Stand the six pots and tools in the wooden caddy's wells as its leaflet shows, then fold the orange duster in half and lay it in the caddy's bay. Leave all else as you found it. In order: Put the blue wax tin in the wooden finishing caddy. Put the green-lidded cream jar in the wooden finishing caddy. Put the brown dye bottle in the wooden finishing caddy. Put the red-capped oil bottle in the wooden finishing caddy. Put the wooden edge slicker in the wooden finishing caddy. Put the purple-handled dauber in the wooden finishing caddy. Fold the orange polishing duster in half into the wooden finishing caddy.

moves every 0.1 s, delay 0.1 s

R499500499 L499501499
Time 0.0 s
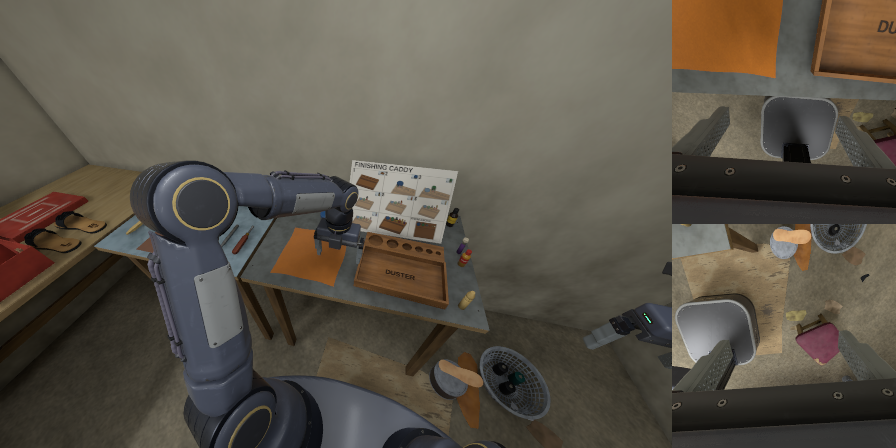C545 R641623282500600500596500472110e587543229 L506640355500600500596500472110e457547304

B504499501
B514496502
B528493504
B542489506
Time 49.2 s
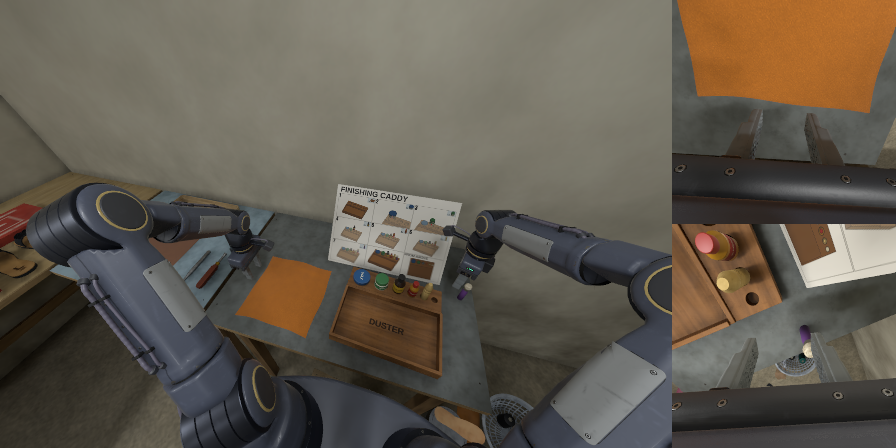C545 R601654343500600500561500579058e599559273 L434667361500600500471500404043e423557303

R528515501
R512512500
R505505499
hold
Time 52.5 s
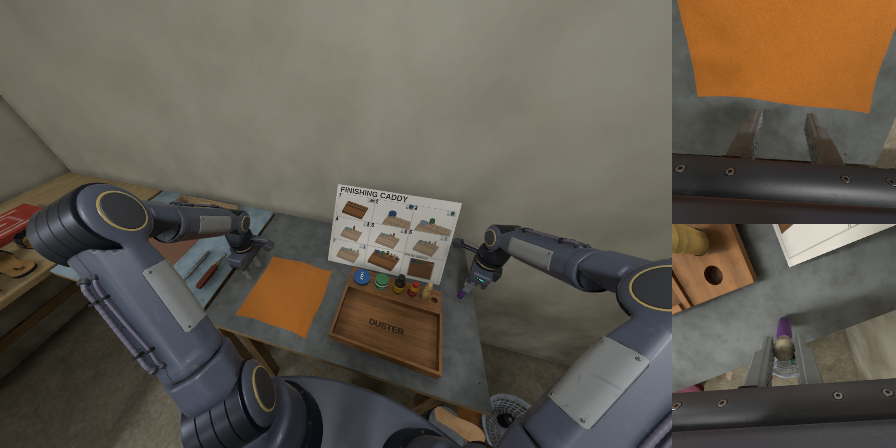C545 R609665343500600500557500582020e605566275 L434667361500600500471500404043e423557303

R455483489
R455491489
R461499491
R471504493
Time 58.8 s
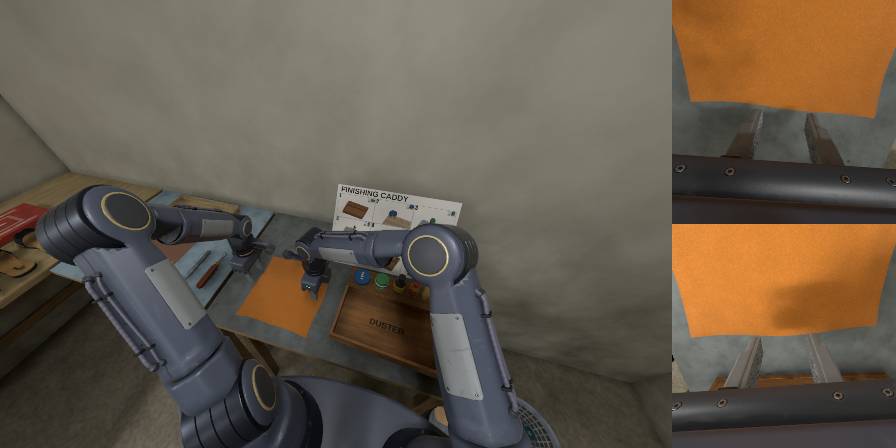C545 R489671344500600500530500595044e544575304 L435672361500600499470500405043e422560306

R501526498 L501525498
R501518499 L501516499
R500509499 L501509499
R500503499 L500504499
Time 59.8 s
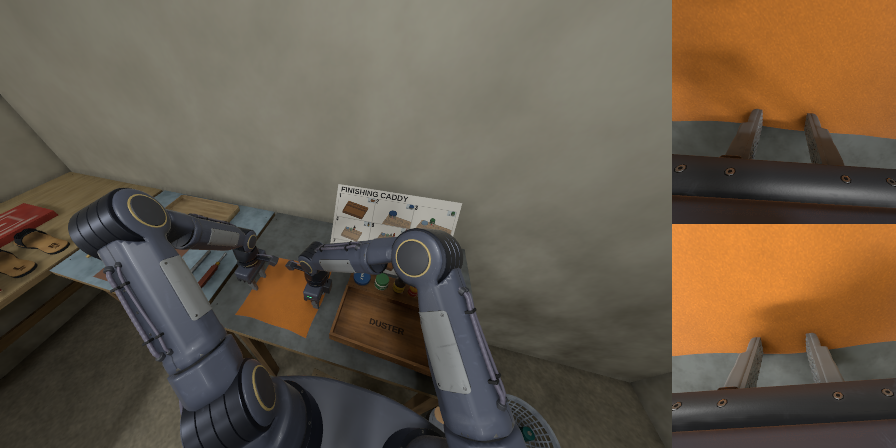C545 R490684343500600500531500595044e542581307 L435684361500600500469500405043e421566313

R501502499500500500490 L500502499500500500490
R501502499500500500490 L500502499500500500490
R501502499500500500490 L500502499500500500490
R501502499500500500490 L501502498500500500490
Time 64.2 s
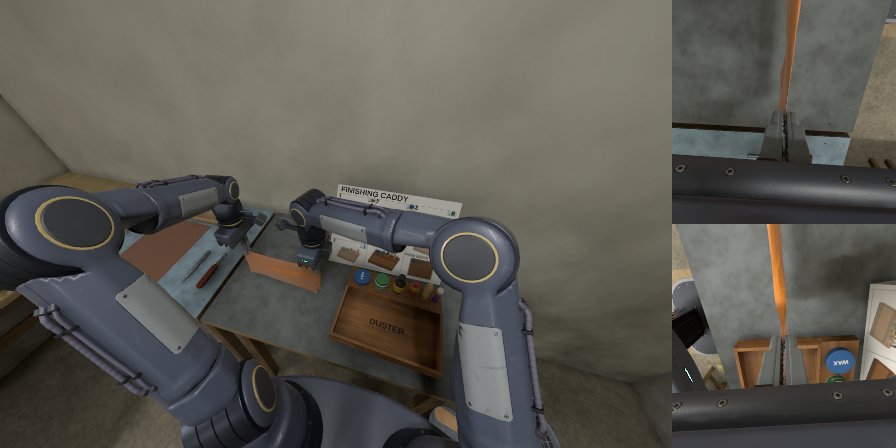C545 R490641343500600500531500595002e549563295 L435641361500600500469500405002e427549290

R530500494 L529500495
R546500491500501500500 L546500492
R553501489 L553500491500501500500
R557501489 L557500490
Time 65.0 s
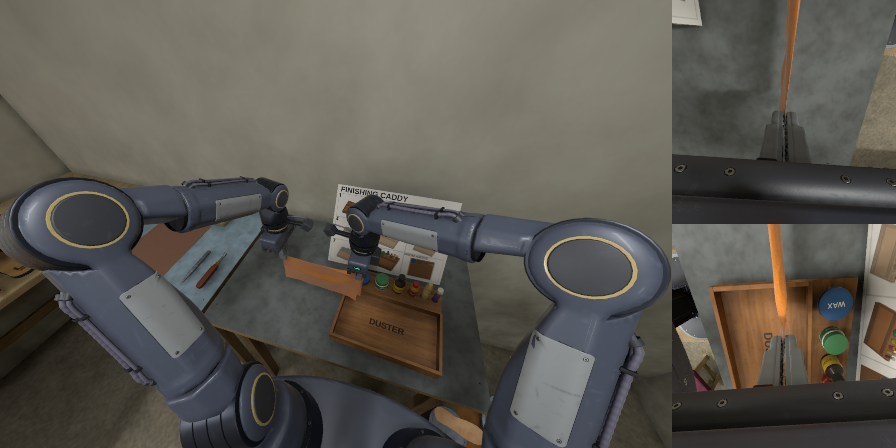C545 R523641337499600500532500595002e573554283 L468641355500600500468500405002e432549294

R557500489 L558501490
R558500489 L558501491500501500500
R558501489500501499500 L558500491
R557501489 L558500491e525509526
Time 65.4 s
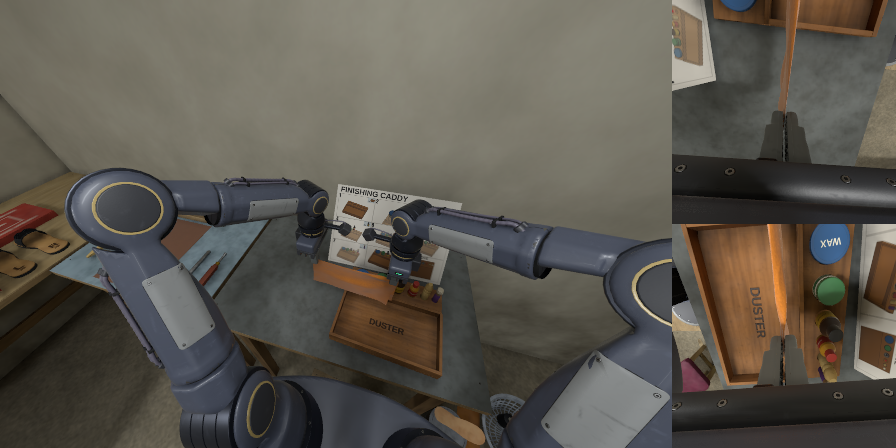C545 R544641333500600500533500595002e584551271 L489641352500600500467500406002e439550303

R556501489 L557502490
R551506488500501500500 L552507490500501500500
R543513487 L543513489
R523524486 L524523487501500499500
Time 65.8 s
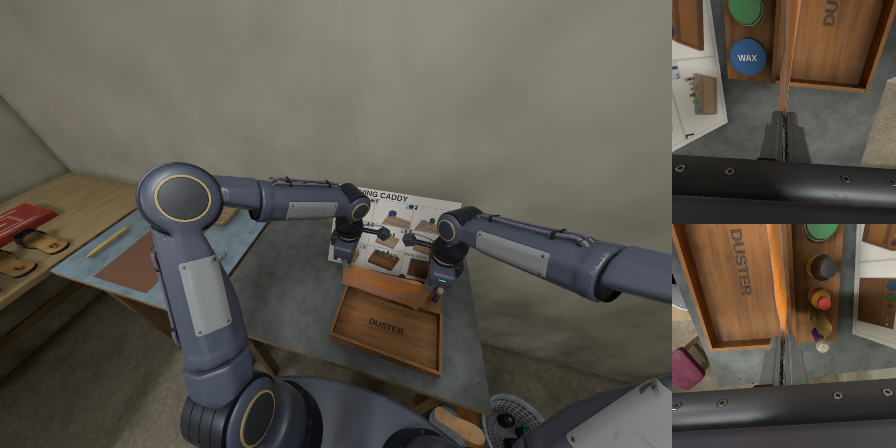C545 R569642328500600500534500594002e591549261 L515642347499600500466500406002e451554313

R505531485502500498500 L505532485502500499500
R494533481507500497500 L493534481506500497500
R491530476511500495500 L490531476511500496500
R490527472513500495500 L489527472513500496500
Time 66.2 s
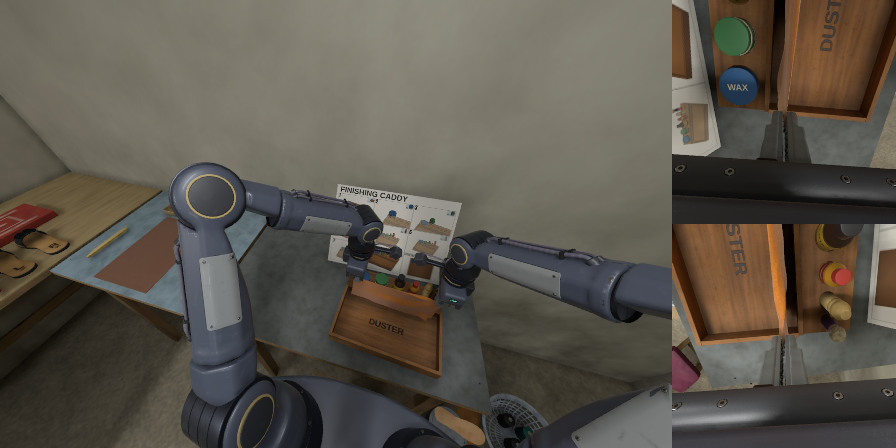C545 R574653321502600504534496594002e593549258 L520653341501600504466504406002e455556315

R490527471513500495500 L489528471513500496500
R491526474512500496500 L490527474512500496500
R492525476512500496500 L491525476512500496500
R493522480510500496500 L492521480510500496500
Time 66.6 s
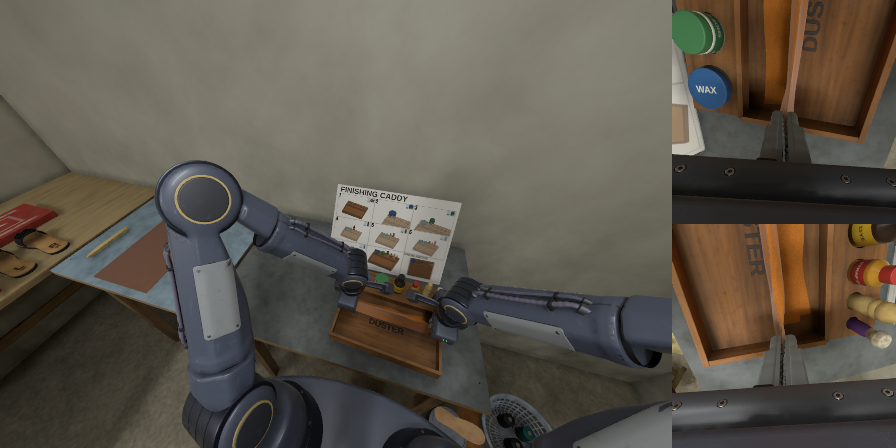C545 R570664311508597521533477591002e589546256 L516664331508597522466523409002e458551309

R494520482508500497500 L493519482508500497500e520499498
R495519483508501497500e499507522 L494519484508500497500e521503504
R495519483508501497500 L494519484509499498500
R495515488508500498500 L495515487507499498500
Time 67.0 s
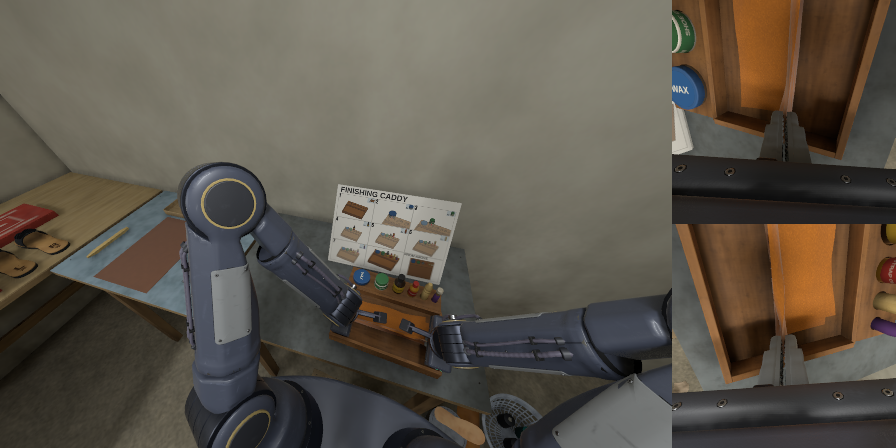C545 R568672303513594533532465588002e585547263 L513672323513593534467536413002e467550308

R497508495 L497508493504500498500
R499503499
hold
L500501500
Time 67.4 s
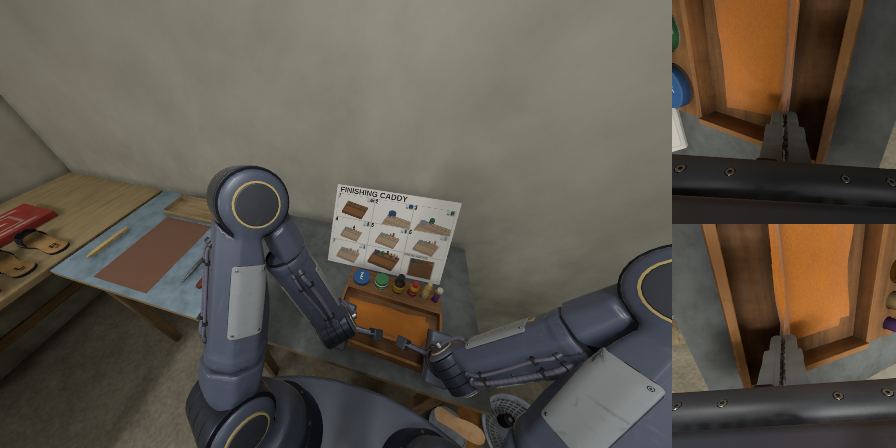C545 R566676300514591539531458585002e587551271 L512676319515591539468542415002e473553311

R500501500501500500516 L500501500500499500516
hold
hold
hold
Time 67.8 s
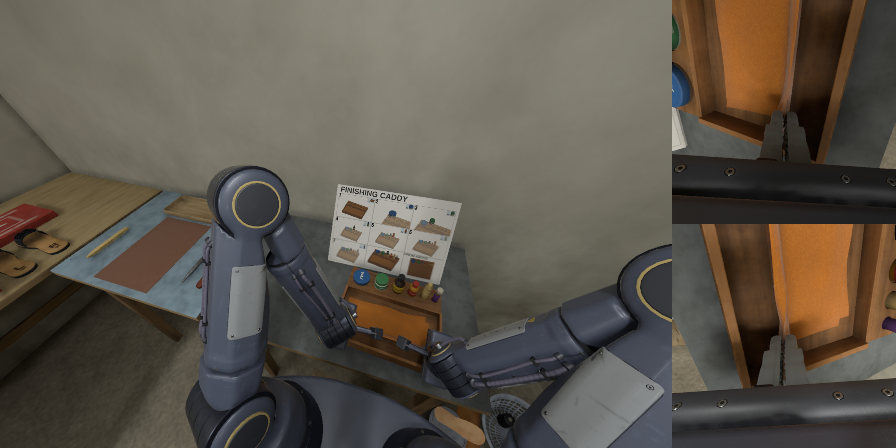C545 R566676300514591540531458585002e587552271 L512676320514591539469542415002e473553311

hold
hold
R500497498498500500500 L499498498499500501500
R500489496495500501500 L498490496496500502500
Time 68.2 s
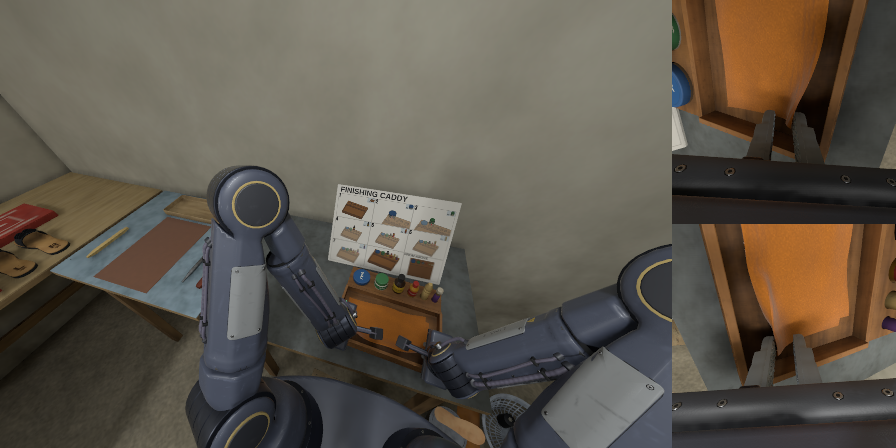C545 R566676300514591540531458585018e587552271 L512676320514591539469542415018e473553311

R499483495493500502506 L498483496494500502506
R498481496493500503500 L499480496492500502500
R498481498493500503500 L499481497492500503500
R499480500491500503526 L500480499491500503527
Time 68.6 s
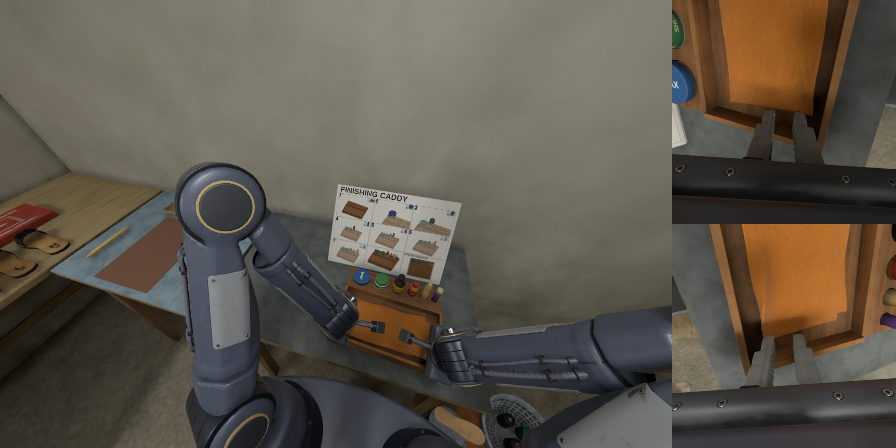C545 R566670299512594532532466588018e584545258 L511670319511594533468534412018e466548304

R499478499489500504500 L500478499490501504500
R499476499488500504528e511500473 L500475500489500504522
R499473498487500504500 L500472499487500504500
R499470498486500505500 L500470499486500505500
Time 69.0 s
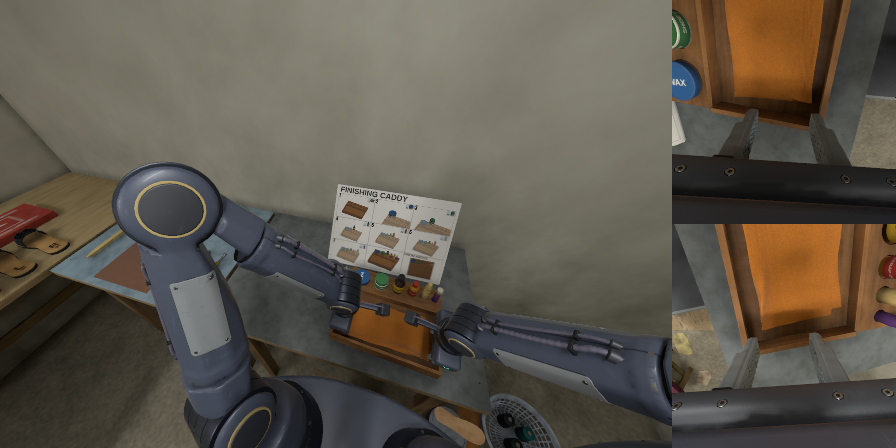C545 R566661299508597521534478591051e586543244 L511661319507597521467522408052e455546301

R498471499487500505500 L500472499487501504500
R498479499490499504500 L500479499490501503500
R499489499494499503500 L500488499494500502500
R500496499498500501500
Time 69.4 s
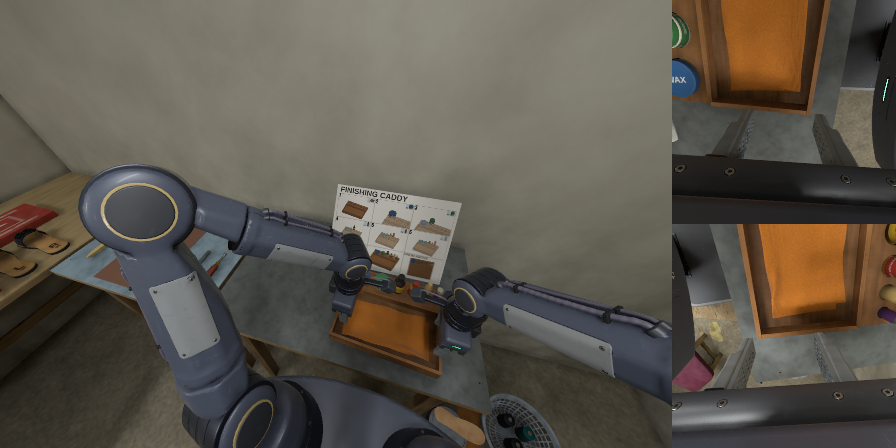C545 R566649299501600502534498594060e587543240 L512648319501600502465502406060e449546300

R500500499
L499501499
R499501499500500500500
hold
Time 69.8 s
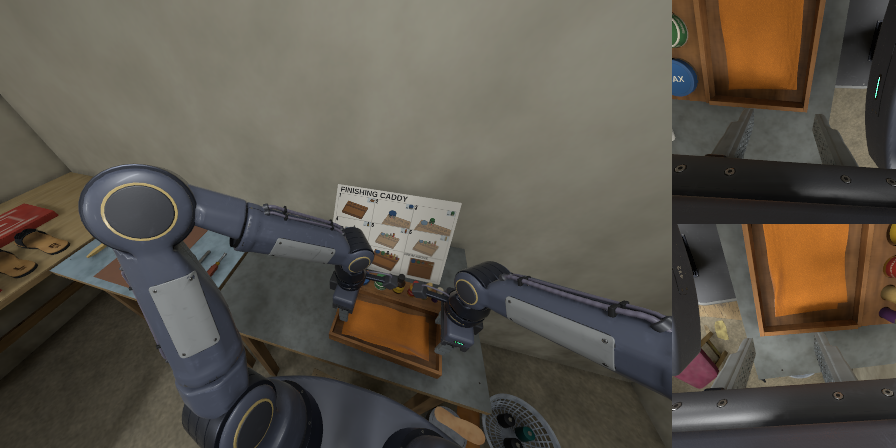C545 R566647299500600500534500594060e587543239 L512647319500600500466500406060e449546300

hold
L499502500
hold
hold
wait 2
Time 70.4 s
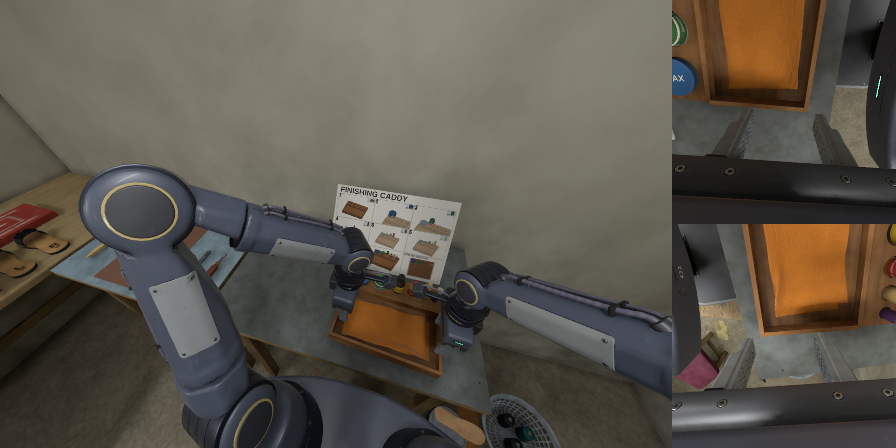C545 R566647299500600500534500594060e587543239 L511647319500600500466500406060e449546300

hold
hold
hold
hold
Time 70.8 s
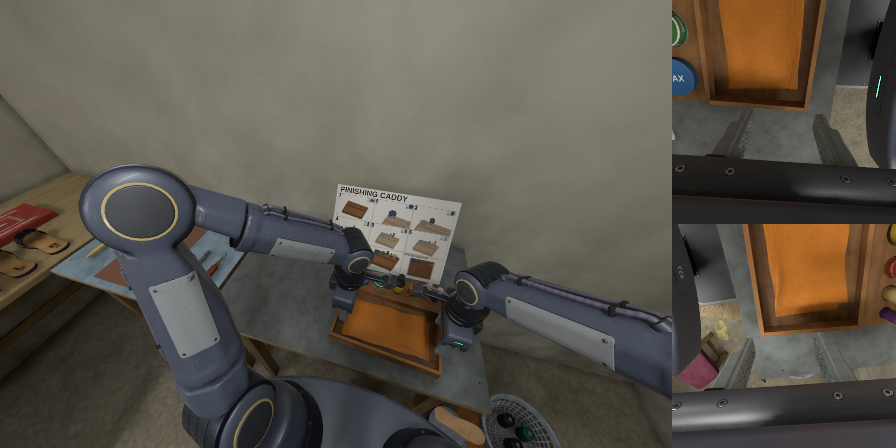C545 R566647299500600500534500594060e587543239 L511647319500600500466500406060e449546300

hold
hold
hold
hold
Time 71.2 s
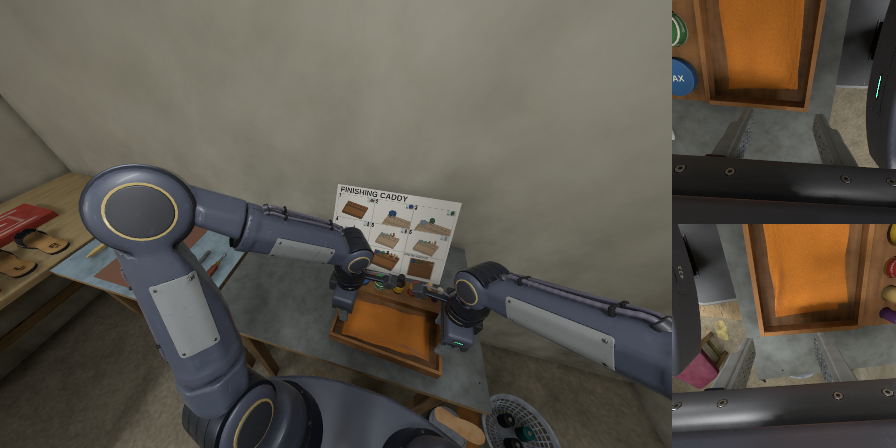C545 R566647299500600500534500594060e587543239 L511647319500600500466500406060e449546300

done
